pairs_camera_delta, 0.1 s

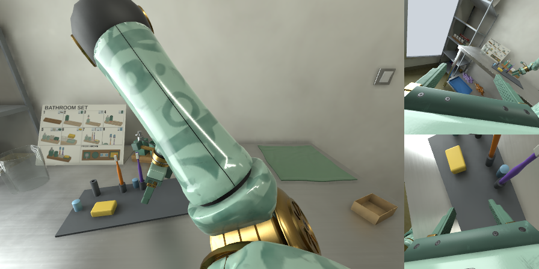R -174 182 538, -41 85 33, -6 -39 92, 76. L -363 382 -261, -54 -21 81, 79 -46 41, 110. Base. Head -75 23. Camera 445, 0 -92 -38

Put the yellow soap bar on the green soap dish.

R: position x=-52 y=+7 z=-12 rotation rx=+0.0 ry=-1.8 rz=-0.7 | L: position x=+0 y=+0 z=+0 rotation rx=+0.0 ry=+0.0 rz=+0.0 | base forward=+0 left=+0 turn_left=+0.0
